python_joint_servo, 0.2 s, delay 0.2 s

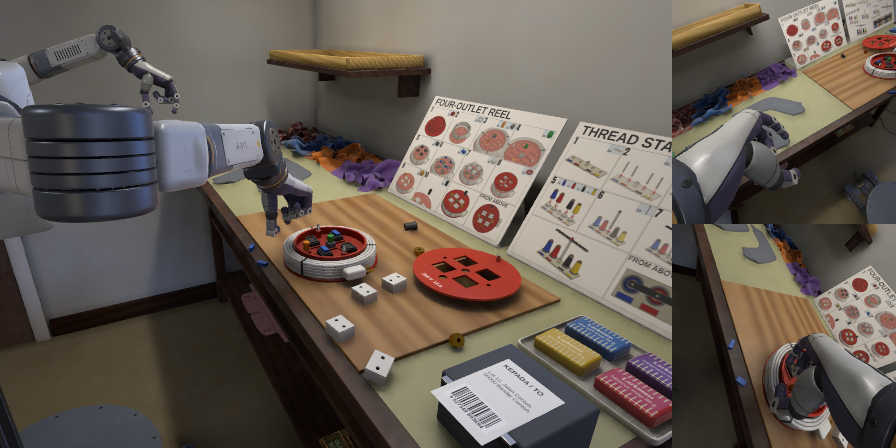R joints 113 72 -120 122 82 -42 16, 492 -247 877, 3 2 -100, 80 60 3, 18, tips 17 24 106, 17 70 108, 7 43 74, -10 41 66, -21 39 60. L joints 69 96 -49 116 114 -68 16, 422 360 1030, -10 -36 -93, -97 23 2, 27, tips 15 -14 124, 21 -77 125, 6 -34 76, -9 -32 67, -20 -34 61. Torso joints 587. Base. Camera 162 -966 1225, 49 78 -39, 85 -53 0
right.servo_j([1.974, 1.262, -2.094, 2.125, 1.425, -0.728, 0.271])
right.gripper.move(0.018)
right.move_thumb(0.017, 0.024, 0.106)
right.move_index(0.017, 0.070, 0.108)
right.move_middle(0.007, 0.043, 0.074)
right.move_ring(-0.010, 0.041, 0.066)
right.move_little(-0.021, 0.039, 0.060)
left.servo_j([1.210, 1.678, -0.852, 2.023, 1.989, -1.187, 0.281])
left.gripper.move(0.027)
left.move_thumb(0.015, -0.014, 0.124)
left.move_index(0.021, -0.077, 0.125)
left.move_middle(0.006, -0.034, 0.076)
left.move_ring(-0.009, -0.032, 0.067)
left.move_little(-0.020, -0.034, 0.061)
torso.move(0.587)
base.move(0.000, 0.000, 0.000)

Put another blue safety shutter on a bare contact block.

right.servo_j([1.952, 1.258, -2.066, 2.264, 1.058, -0.899, 0.882])
right.move_thumb(0.017, 0.023, 0.106)
right.move_middle(0.007, 0.043, 0.073)
left.move_middle(0.006, -0.034, 0.077)
left.move_little(-0.019, -0.034, 0.062)
